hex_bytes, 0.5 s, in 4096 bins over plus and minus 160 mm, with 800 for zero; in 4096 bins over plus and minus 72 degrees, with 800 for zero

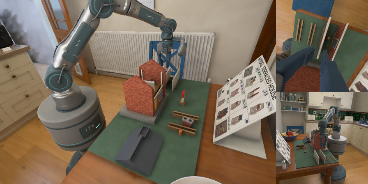R 150 427 884, -1 100 -1, 90 1 -44, 24. Base. Camera 1341, -5 57 82, 100 9 0

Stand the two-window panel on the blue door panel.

81280A9B5802811800BBF800800800
